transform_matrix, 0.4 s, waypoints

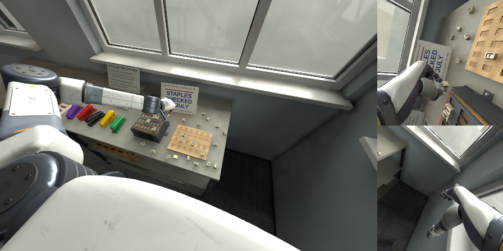R 346 -472 304, 0 0 -100, 100 0 0, 96, tips 15 -12 123, 21 106 124, 4 106 125, -13 107 122, -28 104 102. L 542 337 118, 18 37 -91, -90 43 -1, 4, tips 15 -33 125, 16 -60 126, 7 -44 67, -10 -41 60, -21 -40 54. Base. Head 22 53. Camera 119 27 674, 56 23 -80, 38 -93 0
right matrix: 0.000 1.000 0.000 0.346 1.000 0.000 0.002 -0.472 0.002 0.000 -1.000 0.304; gripper: 0.096; thumb: 0.015 -0.012 0.123; index: 0.021 0.106 0.124; middle: 0.004 0.106 0.125; ring: -0.013 0.107 0.122; little: -0.028 0.104 0.102
left matrix: -0.390 -0.903 0.179 0.542 -0.826 0.429 0.365 0.337 -0.407 -0.005 -0.913 0.118; gripper: 0.004; thumb: 0.015 -0.033 0.125; index: 0.016 -0.060 0.126; middle: 0.007 -0.044 0.067; ring: -0.010 -0.041 0.060; little: -0.021 -0.040 0.054
base: 0.000 0.000 0.000
head: 0.386 0.926

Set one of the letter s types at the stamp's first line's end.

right matrix: 0.000 1.000 0.000 0.346 1.000 0.000 0.000 -0.471 0.000 0.000 -1.000 0.304
left matrix: -0.619 -0.738 0.271 0.527 -0.676 0.675 0.295 0.384 -0.401 0.000 -0.916 0.144; gripper: 0.000; thumb: 0.016 -0.042 0.122; index: 0.017 -0.052 0.123; middle: 0.006 -0.044 0.066; ring: -0.010 -0.041 0.059
